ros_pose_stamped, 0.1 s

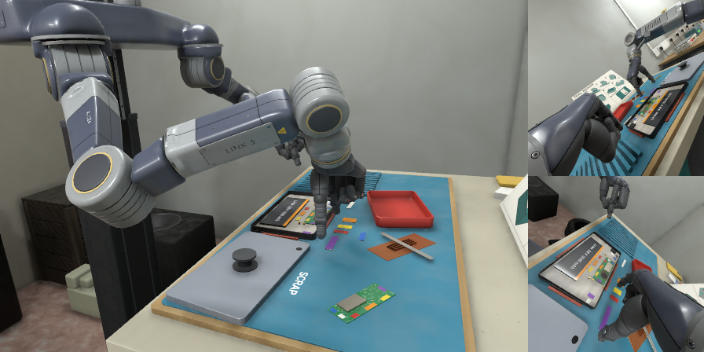R 539 -144 889, 0 0 -100, 1 100 0, 60, tips 15 -4 125, 15 97 125, 6 44 74, -10 40 66, -22 39 59. L 404 87 925, 50 -35 -79, -64 45 -61, 0, tips 21 -44 80, 17 -47 124, 6 -44 75, -10 -40 66, -22 -39 60. Base. Camera 683 -716 1140, -40 87 -28, 91 40 -5
right_pose: {position: {x: 0.5391, y: -0.1444, z: 0.8891}, orientation: {x: 0.003, y: 1.000, z: 0.001, w: 0.000}}
right_gripper: {position: 0.0597}
right_thumb: {thumb_x: 0.0149, thumb_y: -0.0044, thumb_z: 0.1247}
right_index: {index_x: 0.0149, index_y: 0.0971, index_z: 0.1251}
right_middle: {middle_x: 0.0063, middle_y: 0.0435, middle_z: 0.0740}
right_ring: {ring_x: -0.0100, ring_y: 0.0403, ring_z: 0.0658}
right_little: {little_x: -0.0216, little_y: 0.0390, little_z: 0.0595}
left_pose: {position: {x: 0.4042, y: 0.0873, z: 0.9246}, orientation: {x: -0.436, y: 0.840, z: -0.288, w: 0.150}}
left_gripper: {position: 0.0000}
left_thumb: {thumb_x: 0.0214, thumb_y: -0.0444, thumb_z: 0.0803}
left_index: {index_x: 0.0174, index_y: -0.0471, index_z: 0.1243}
left_middle: {middle_x: 0.0058, middle_y: -0.0439, middle_z: 0.0745}
left_ring: {ring_x: -0.0097, ring_y: -0.0404, ring_z: 0.0659}
left_little: {little_x: -0.0218, little_y: -0.0393, little_z: 0.0599}
base: {forward: 0.0000, left: 0.0000, turn_left: 0.000}

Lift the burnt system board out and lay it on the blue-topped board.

right_pose: {position: {x: 0.5214, y: -0.1033, z: 0.8877}, orientation: {x: 0.002, y: 1.000, z: 0.008, w: -0.002}}
right_gripper: {position: 0.0455}
right_thumb: {thumb_x: 0.0150, thumb_y: 0.0052, thumb_z: 0.1220}
right_index: {index_x: 0.0149, index_y: 0.0841, index_z: 0.1166}
right_middle: {middle_x: 0.0063, middle_y: 0.0436, middle_z: 0.0737}
right_ring: {ring_x: -0.0101, ring_y: 0.0402, ring_z: 0.0657}
right_little: {little_x: -0.0213, little_y: 0.0392, little_z: 0.0590}
left_pose: {position: {x: 0.4040, y: 0.0875, z: 0.9246}, orientation: {x: -0.436, y: 0.839, z: -0.288, w: 0.150}}
left_thumb: {thumb_x: 0.0214, thumb_y: -0.0446, thumb_z: 0.0804}
left_index: {index_x: 0.0172, index_y: -0.0480, index_z: 0.1255}
left_middle: {middle_x: 0.0058, middle_y: -0.0440, middle_z: 0.0745}
left_ring: {ring_x: -0.0097, ring_y: -0.0406, ring_z: 0.0666}
base: {forward: 0.0000, left: -0.0001, turn_left: 0.000}
